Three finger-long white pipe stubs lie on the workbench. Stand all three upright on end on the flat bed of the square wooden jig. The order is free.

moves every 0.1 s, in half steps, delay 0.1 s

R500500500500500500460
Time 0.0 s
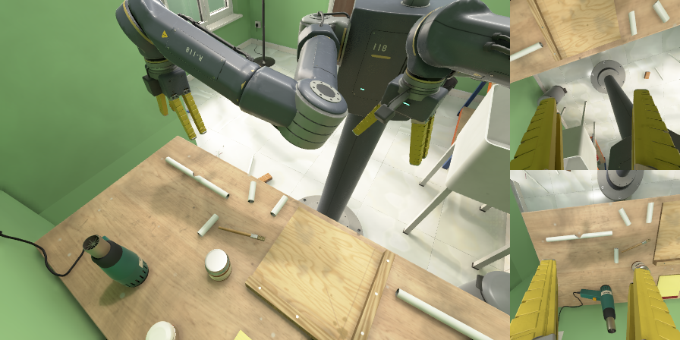C551 R450596370500600500567500426110e523566336 L574599348500600500433500574110e645547299

R498486509495506505460
R494464522489516513460
R492436538482530524500
R492416548478542533500
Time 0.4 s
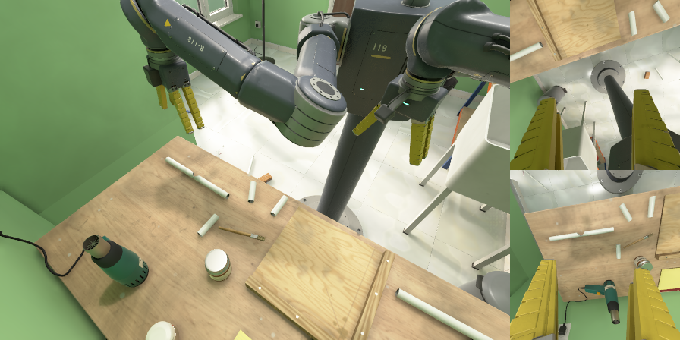C551 R449592373494600495561500421110e523565336 L574599348500600500433500574110e645547299

R499408550478548539500
R507410548481552543460
R516416541485554544460
R524424535491556544460
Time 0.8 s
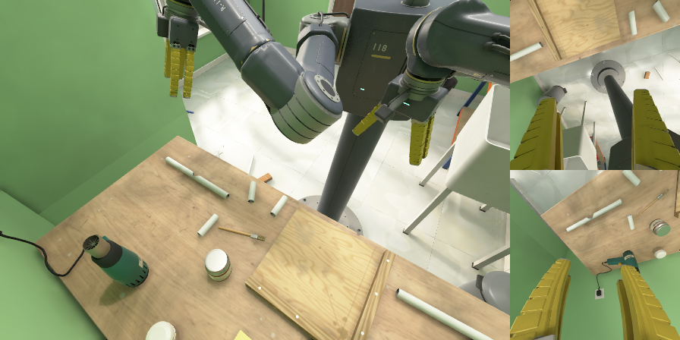C551 R449573383463592488531500405072e521564337 L574599348500600500433500574110e645547299

R531430529495558543500
R537436521499558542500
R544442517503558541500
R551448513509560539500
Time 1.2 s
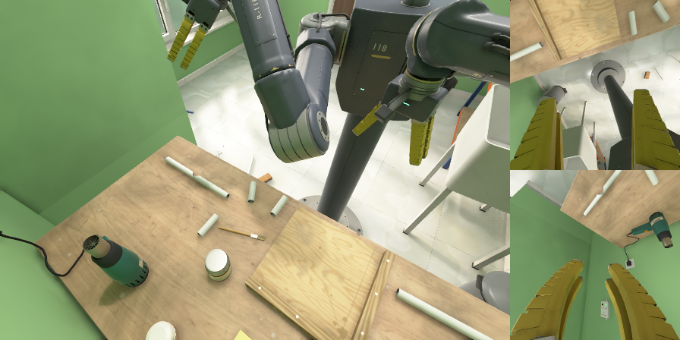C551 R456559389435576506491500400040e519578336 L574599348500600500433500574110e645547299

R557454509512560536500
R559458504515562533500
R565462501517562531500
R569468495520564528500
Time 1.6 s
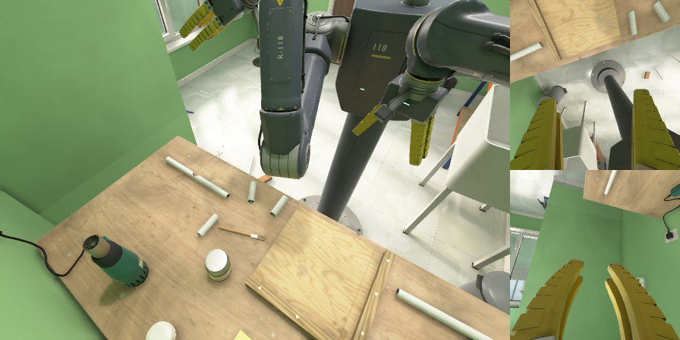C551 R468549390428556541451500413040e514597340 L574599348500600500433500574110e645547299

R575474492523564525500
R578478489527566522500
R583482483528566517500
R585488478527568513500
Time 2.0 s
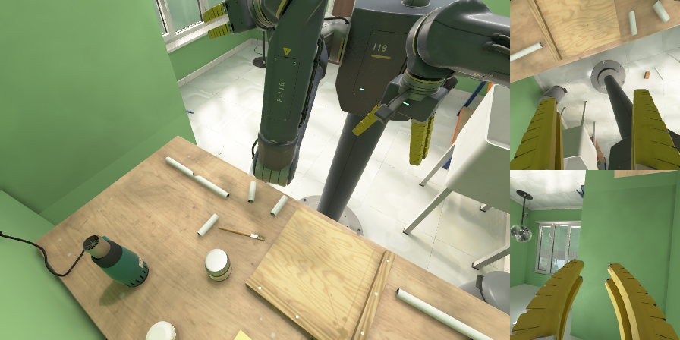C551 R483544389446535577418499443040e509608344 L574599348500600500433500574110e645547299

R588494472525568510500
R588500467527570507500e511538511
R591508462526570503500
R592516456525570499500
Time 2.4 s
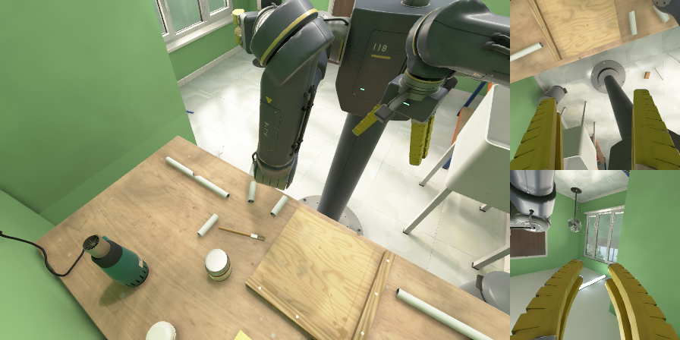C551 R501543383486516598401499486040e510616347 L574599348500600500433500574110e645547299

R592524450522572496500
R588534444517572495500
R586550437513574494500
R582566429507574496500
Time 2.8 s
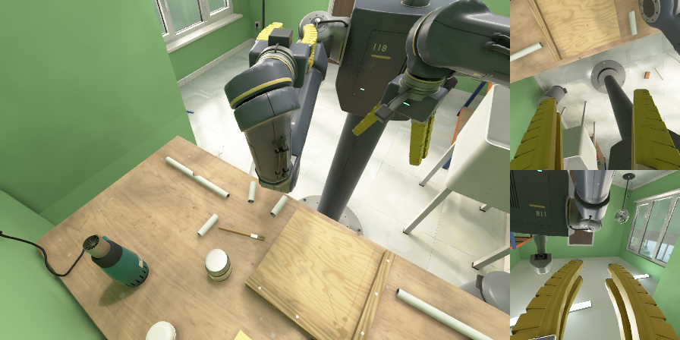C551 R520549373533502594406500533040e512625350 L574599348500600500433500574110e645547299

R567584421502572499500
R549604416495568504500
R523620417489560511500
R497630422484548519500
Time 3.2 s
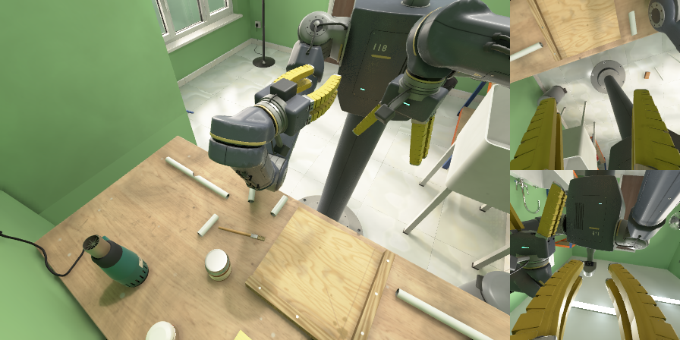C551 R533567358572502569431500572040e505636360 L575599348500600500433500574110e645547299

R471634431480534526500
R450634441477524529500
R435624452478514531500e356412588
R427610462479506531500
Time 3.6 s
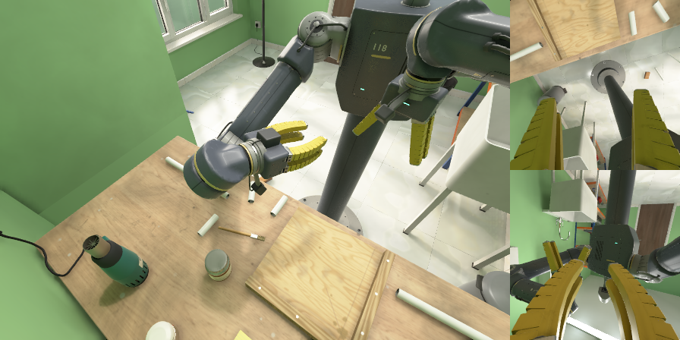C551 R527593345582523552447500585040e475633381 L574599348500600500433500574110e645547299

R423602469480502533500
R413604472479496535500
R402608475477492536500
R390606479475488536500
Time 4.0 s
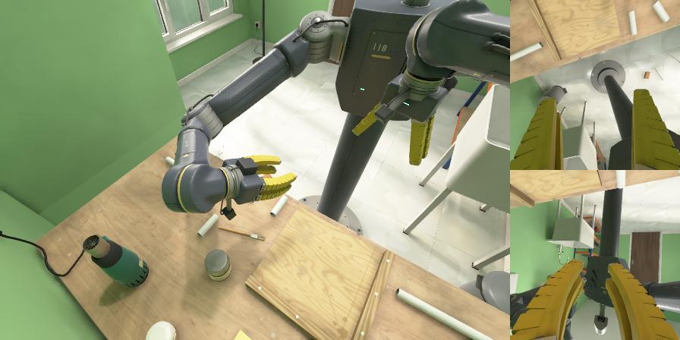C551 R510615338574547548446500584040e456613391 L574599348500600500433500574110e645547299

R387604483473484537500e468414513
R384600486471480537500e475420509
R382596487470478535500
R381592489470476533500
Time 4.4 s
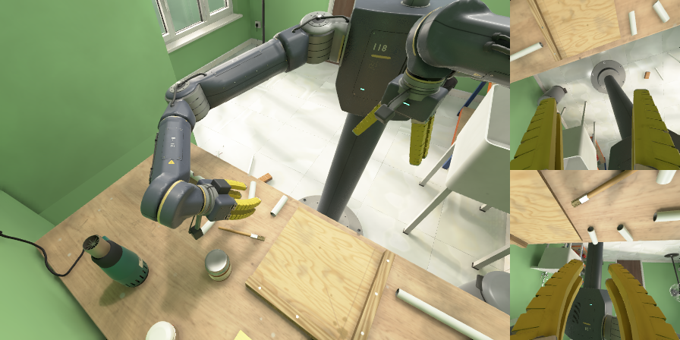C551 R487636335554571545436500577040e449596394 L574599348500600500433500574110e645547299

R381590491470474533500
R388582494471476529500
R403570496473478524500
R427554498478482519500
